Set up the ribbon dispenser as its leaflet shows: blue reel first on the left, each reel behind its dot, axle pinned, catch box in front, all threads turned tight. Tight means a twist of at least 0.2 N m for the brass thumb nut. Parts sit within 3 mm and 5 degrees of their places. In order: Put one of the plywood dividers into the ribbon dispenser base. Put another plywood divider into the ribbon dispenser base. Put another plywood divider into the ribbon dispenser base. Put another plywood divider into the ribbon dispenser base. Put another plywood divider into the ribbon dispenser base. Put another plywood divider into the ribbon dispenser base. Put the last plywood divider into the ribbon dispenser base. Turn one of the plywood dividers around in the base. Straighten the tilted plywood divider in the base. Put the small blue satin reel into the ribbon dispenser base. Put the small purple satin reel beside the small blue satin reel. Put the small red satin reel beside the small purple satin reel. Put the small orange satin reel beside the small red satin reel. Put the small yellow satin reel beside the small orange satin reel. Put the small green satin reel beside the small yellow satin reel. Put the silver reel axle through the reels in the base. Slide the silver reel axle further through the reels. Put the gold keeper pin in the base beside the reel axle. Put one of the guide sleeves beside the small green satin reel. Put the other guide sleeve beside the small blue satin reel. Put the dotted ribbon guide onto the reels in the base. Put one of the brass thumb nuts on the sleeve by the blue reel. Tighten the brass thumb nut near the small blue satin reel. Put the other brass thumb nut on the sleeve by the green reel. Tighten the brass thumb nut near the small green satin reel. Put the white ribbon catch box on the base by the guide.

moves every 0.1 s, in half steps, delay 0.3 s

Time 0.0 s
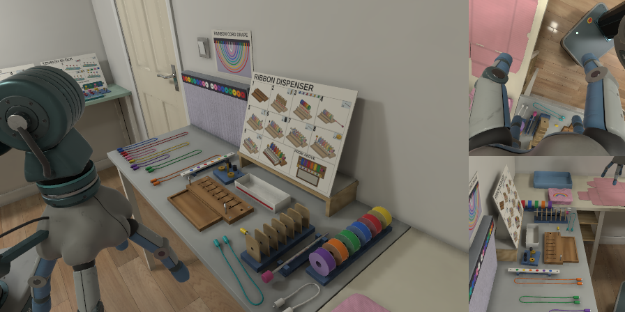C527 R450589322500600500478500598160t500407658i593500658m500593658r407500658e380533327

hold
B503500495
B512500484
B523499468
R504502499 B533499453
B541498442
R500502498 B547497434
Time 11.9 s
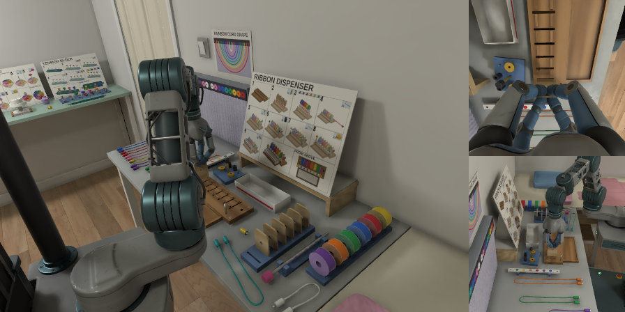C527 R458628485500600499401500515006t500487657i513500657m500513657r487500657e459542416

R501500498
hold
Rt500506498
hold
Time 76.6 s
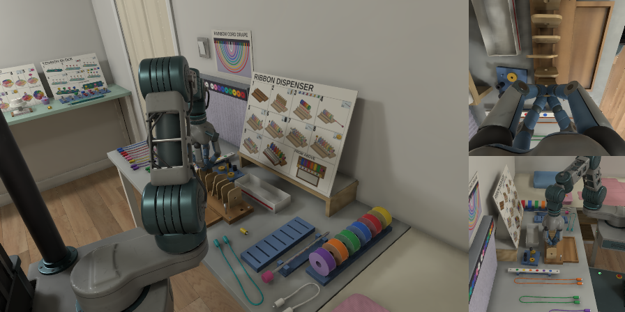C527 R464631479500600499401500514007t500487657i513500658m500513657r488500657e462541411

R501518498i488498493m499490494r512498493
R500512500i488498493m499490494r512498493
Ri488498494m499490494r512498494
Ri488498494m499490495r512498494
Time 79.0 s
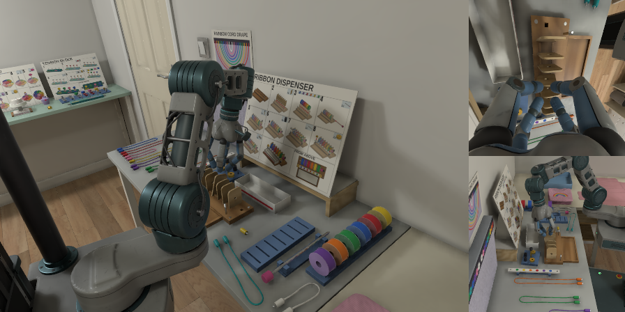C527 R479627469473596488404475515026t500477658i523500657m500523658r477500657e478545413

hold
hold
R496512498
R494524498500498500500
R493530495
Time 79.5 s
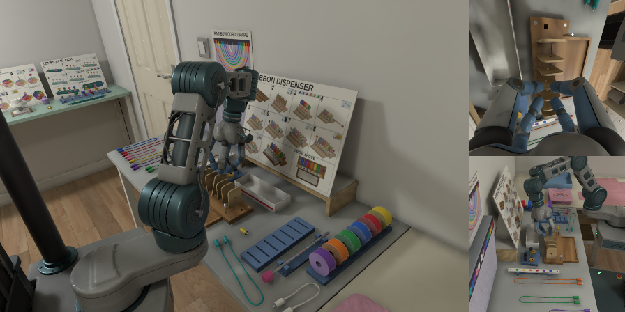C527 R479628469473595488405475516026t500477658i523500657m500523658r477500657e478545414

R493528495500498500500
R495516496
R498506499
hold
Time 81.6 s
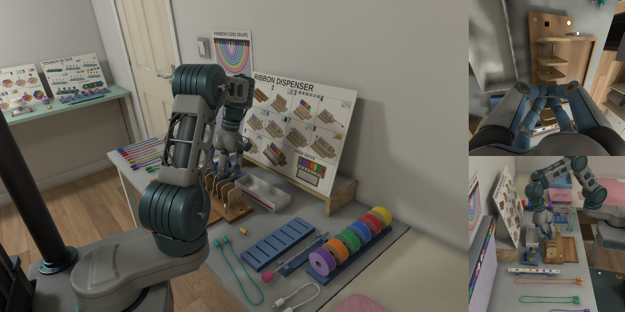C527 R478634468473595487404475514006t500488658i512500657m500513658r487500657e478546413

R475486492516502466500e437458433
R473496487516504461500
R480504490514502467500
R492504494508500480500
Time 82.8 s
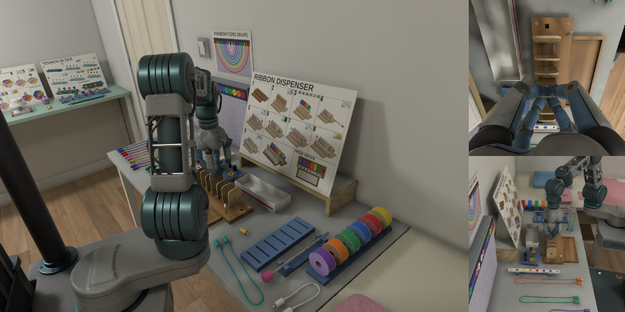C527 R473630466500600500401500515006t500488658i512500657m500513658r487500657e465537399

R500518500
R500516500
R500510500
hold
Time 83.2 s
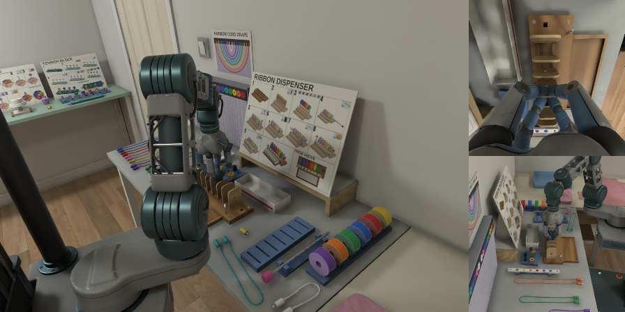C527 R473634466499600500401499516006t500488658i512500657m500513658r487500657e466538401

hold
Rt500504498i495500497m500493497r506500497
Rt500501500i499500500m500499500r501500500
Rt500498500i502500500m500502500r498500500
Rt500496500i504500500m500504500r496500500
Rt500495499i505500499m500505499r495500499
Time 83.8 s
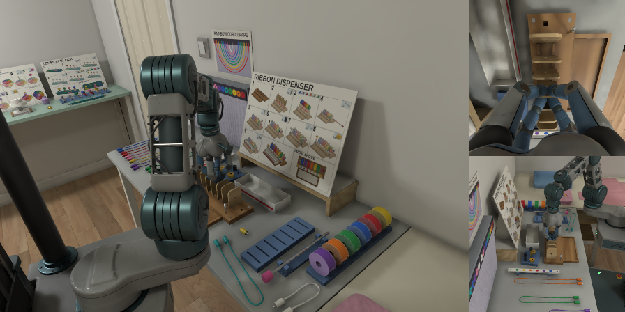C527 R473635466499600500401499516008t500487658i513500657m500514659r485500658e466538401

Ri504500500
Rt500497500i502500500r498500500
Rt500499500m500501500r501500500
R500488500r501500500
R500468500m500499500r501500500
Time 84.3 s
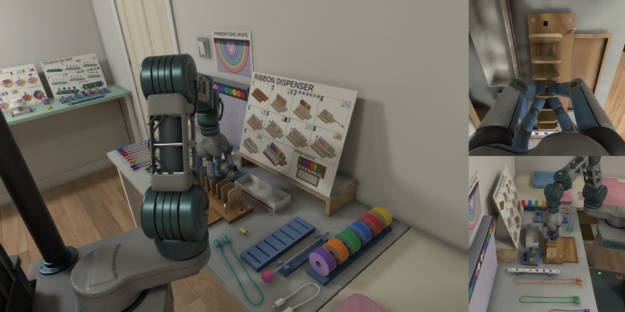C527 R473635466499600500401499516017t500482657i518500657m500519658r481500657e466538402

R512458488t500488500i512500501m500512500r488500500
R534464471t500476500i524500501m500523500r476500500
R561478447501500498500t500470500i535500500m500534499r465500500
R583492426502500496500t500470500i532500500m500531500r468500500
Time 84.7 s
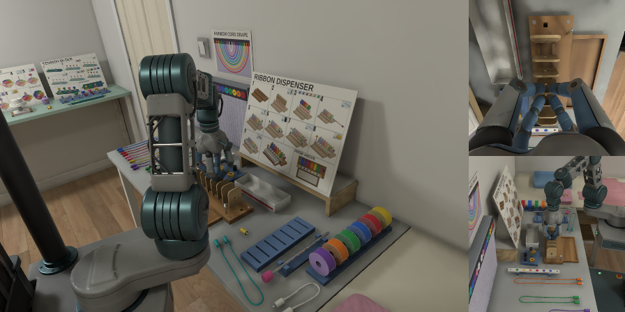C527 R474630465499600500401499516021t500480657i519500657m500520658r480500657e466537399

R596500414
R602502410502500496500
R603502413502500496500r496500500
R602502415502500496500
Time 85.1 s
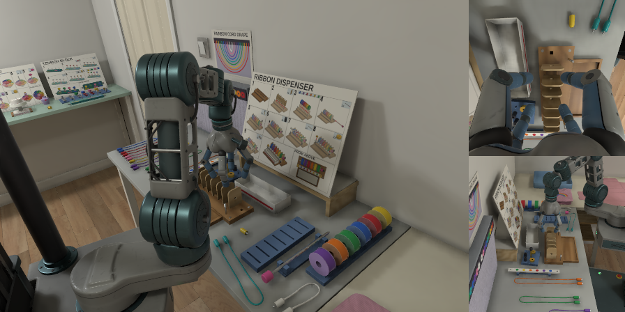C527 R490627451500600501401500516090t500445658i554500658m500554658r445500658e469535387

R605504418502500496500
R609504424502502496500
R612502429502502496500
R616502433502500494500
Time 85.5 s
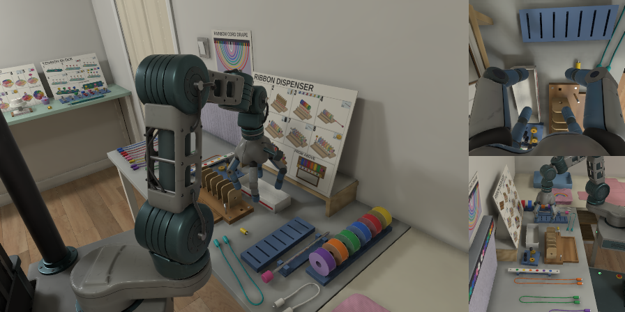C527 R512628434502600503401502515097t500442658i558500658m500558658r442500658e473535376

R619502437
R620502441502502494500
R622504447
R623502449502500494500
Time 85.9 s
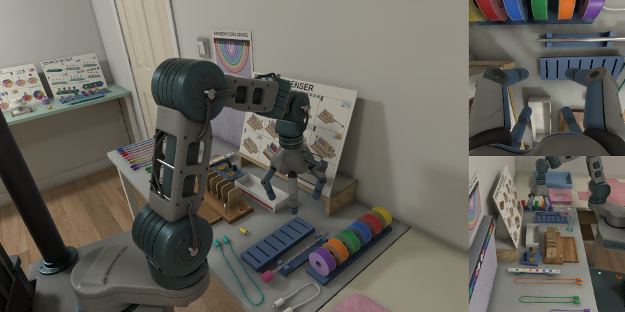C527 R536629419504600504401503515097t500442658i558500658m500558658r442500658e482537373

R618502451
R607502456500500494500
R582508469
R551520482502502496500
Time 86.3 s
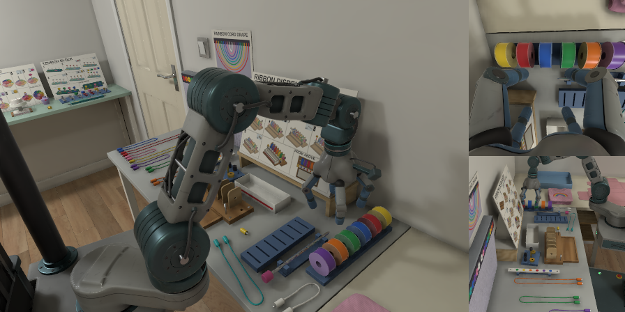C527 R561629408506600506401505516097t500442658i558500658m500558658r442500658e496544372

R525520493
R509510499
hold
hold
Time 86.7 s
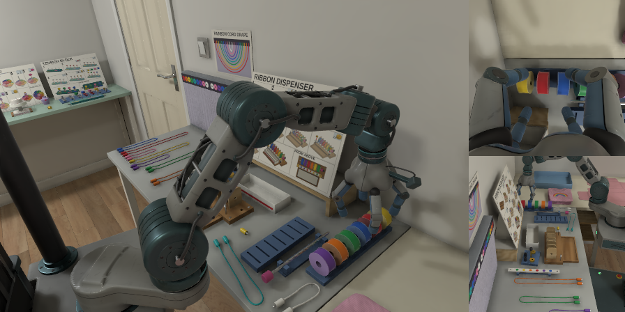C527 R574632403508600506402507516097t500442658i558500658m500558658r442500658e504549372

hold
R500500500
hold
hold
R497518503500498500500
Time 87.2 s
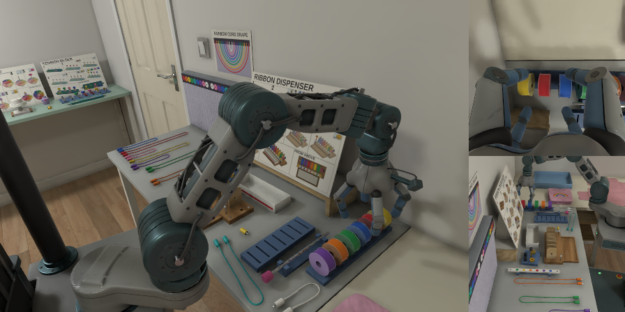C527 R574633403508599506402507517097t500442658i558500658m500558658r442500658e504549372

R494536504
R495544502
R498538499
R500524500
hold
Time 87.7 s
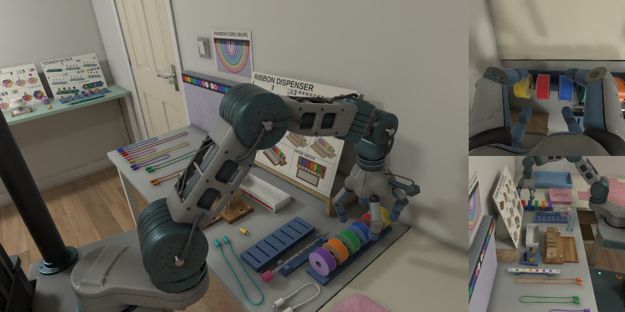C527 R573639404508599506401507516097t500442658i558500658m500558658r442500658e505550373

hold
Rt500506500i494500500m500494500r506500500
Rt500512500i488500500m500488500r512500500
Rt500512500
Rt500502499i496500499m500496499r504500499
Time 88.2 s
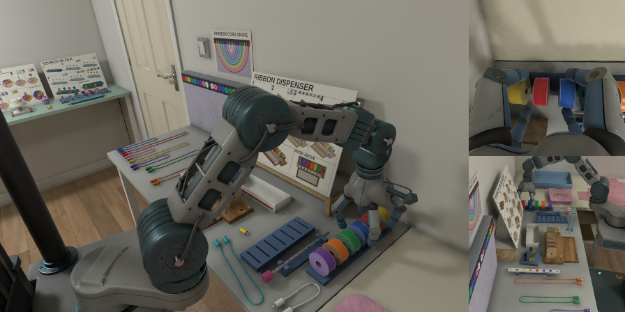C527 R573642404508599506402507516097t500442658i558500658m500558658r442500658e505551373

Rt500498499i498500499m500498499r501500499
hold
Rm500497499
hold
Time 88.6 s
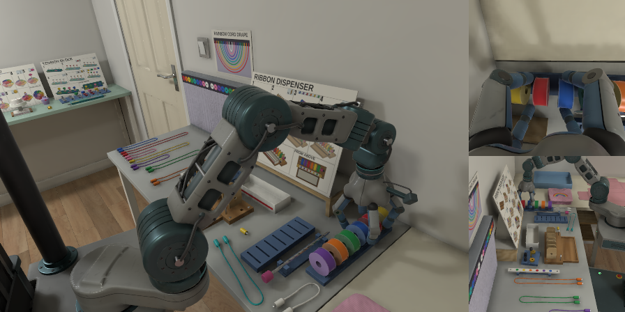C527 R573642404508599506402507516081t500452657i552500658m500552658r451500657e505551373

hold
hold
hold
hold
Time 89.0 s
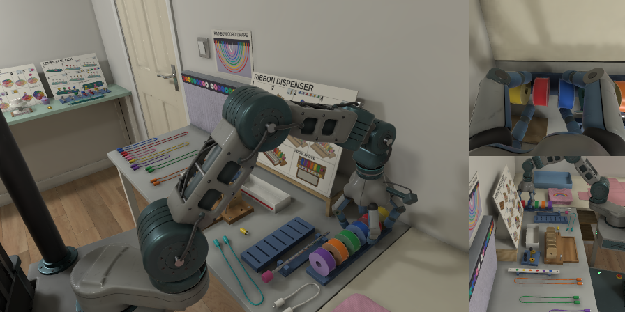C527 R573642404508599506402507516083t500450657i552500657m500551657r451500657e505551373

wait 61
R500476500
R497450501e487490490
R482426508498506499500
R461418516499514497500
R424438538500528496500
R392468553500540496500
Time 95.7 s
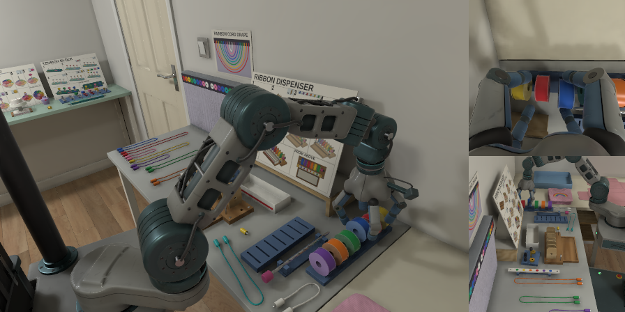C527 R573635404509599506402508516083t500450657i552500657m500551657r451500657e502549372

R376484559498546495500
R373488560498548495500
R375488561498548495500
R376488563498546495500
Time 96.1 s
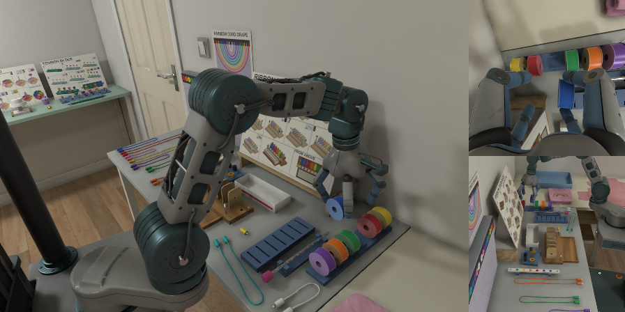C527 R555624412513599504408511538083t500450657i552500657m500551657r451500657e485539373

R378486569498546495500
R381486574498548495500
R383488577498548495500
R386488583498546495500
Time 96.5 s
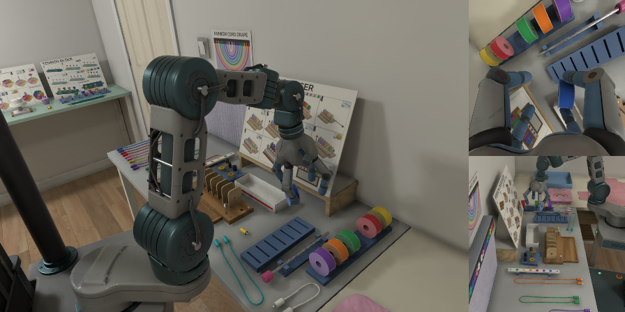C527 R530621425519598497427516566083t500450657i552500657m500551657r451500657e472534376

R389488586498546495500
R392488589498548495500
R395488591499548493500
R399488592500546494500
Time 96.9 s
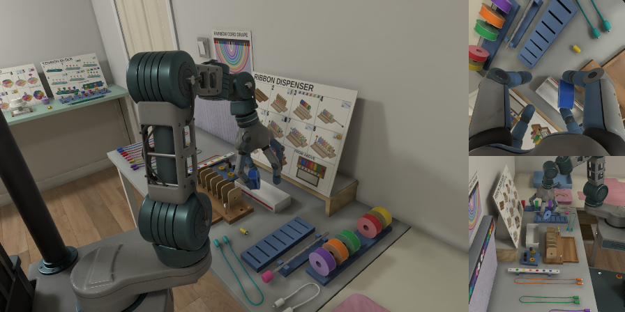C527 R506618441522597490455519587083t500450657i552500657m500551657r451500657e465534388

R400486595500546494500
R403488592498544495500
R411500584498540495500
R426512569498532495500
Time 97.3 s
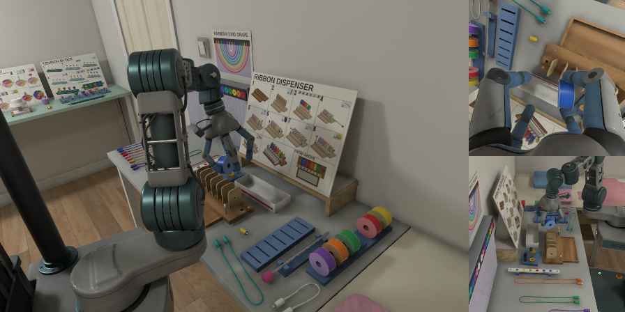C527 R484615459521596482488521597083t500450657i552500657m500551657r451500657e456537410

R458528539500520496500
R485538515
R503528497
hold
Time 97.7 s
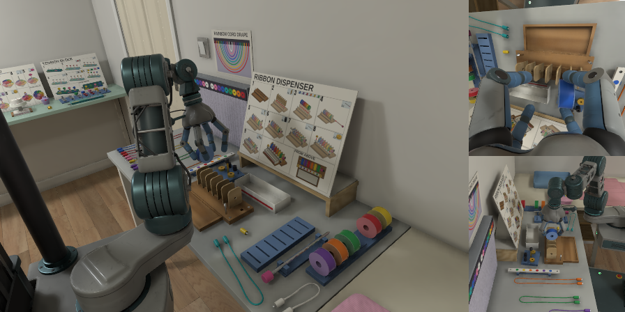C527 R466616476519595475515522596083t500450657i552500657m500551657r451500657e444543430

hold
hold
hold
hold
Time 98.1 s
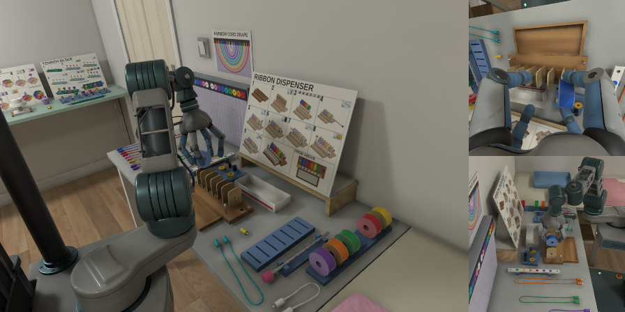C527 R465621476519595475517522596083t500450657i552500657m500551657r451500657e447544429

hold
hold
hold
R500508500498500499500
R499514502496498498500
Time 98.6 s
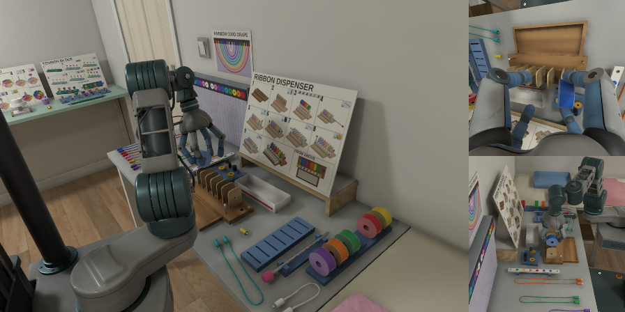C527 R466621476519595475517522596083t500450657i552500657m500551657r451500657e447544429

R496512505
R492504508498500499500
R492500508
R494502508
R502510505505500504500
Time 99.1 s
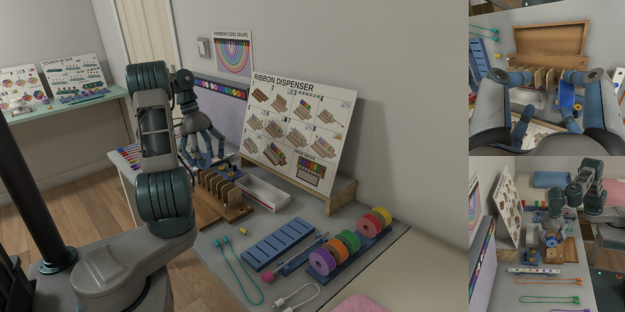C527 R465623477520594474516523596083t500450657i552500657m500551657r451500657e446546431

R505516498510500506500
R510524487517500511500
R509530484520500515500
R507540483519500517500e557520420
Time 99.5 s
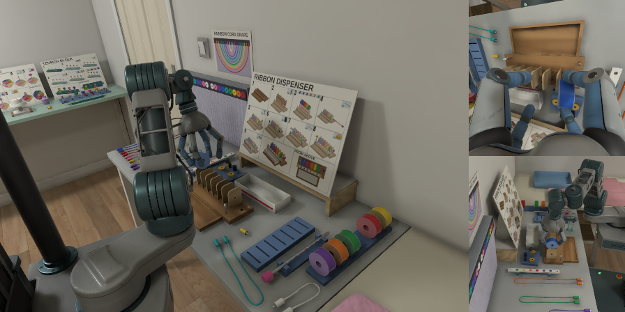C527 R464624478519595475516522596083t500450657i552500657m500551657r451500657e449547429

R504550491517500516500
R500556496
R499550497
R498532499
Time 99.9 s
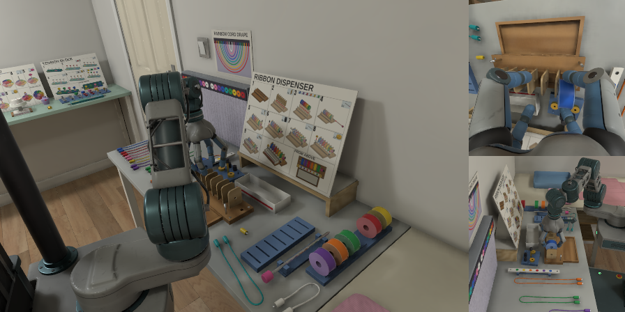C527 R466632476511598487515512598083t500450657i552500657m500551657r451500657e459551414

hold
hold
hold
hold
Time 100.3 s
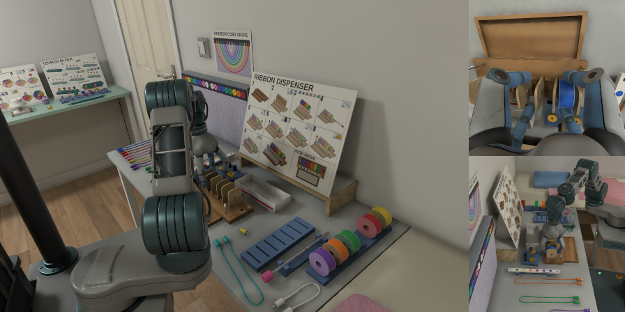C527 R466641475509599489515509598083t500450657i552500657m500551657r451500657e460553414

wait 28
Rm500498500r499500500
Rt500497501i501500500m500501500r496500501
Rt500493501i505500500m500505500r492500501
Rt500492500i506500500m500507500r491500500
Ri506500500
Ri503500500
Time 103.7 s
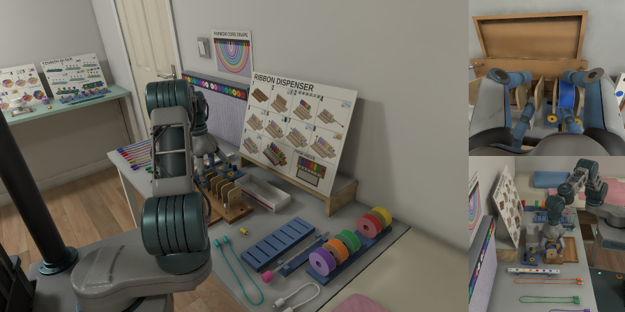C527 R466640475508599490515509599085t500448657i553500657m500552657r449500657e461553414

Rt500499500
hold
R500490500
R502470501
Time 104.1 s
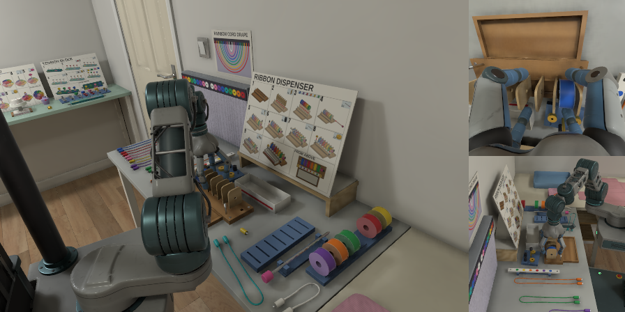C527 R466640475508599490515509599098t500441657i558500657m500558657r442500657e461553414

R503450499
R503434497
R517438481500492500500
R543462449500474500500
R569486416500460500500
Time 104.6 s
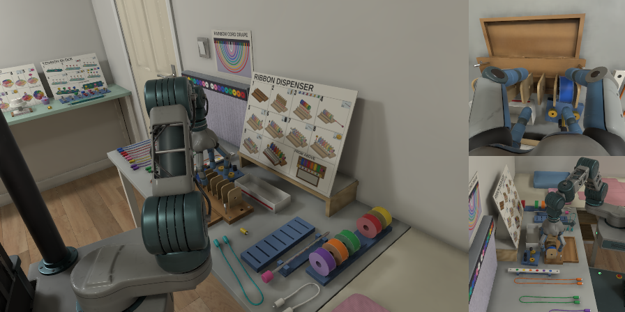C527 R466633475508599490515509599098t500441657i558500657m500558657r441500657e461550412

R582498402500454500500
R584502401500452500500
R584502401498452499500
R585504399498452499500
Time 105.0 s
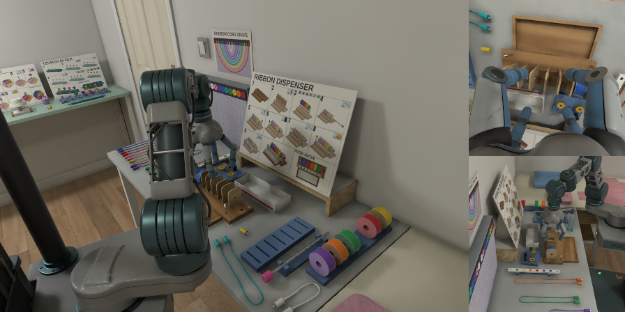C527 R477626463509599492494508599098t500441657i558500657m500558657r441500657e465543396

R585504399498452499500
R585504399497452501500
R584504401499452502500
R584504401500452500500
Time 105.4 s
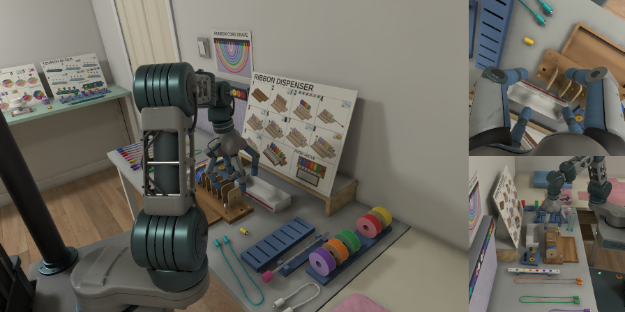C527 R495627442511599496460508591098t500441657i558500657m500558657r441500657e468538378

R585502399500452500500
R585504399498452499500
R584504401498452499500
R584504401498452499500e515512452
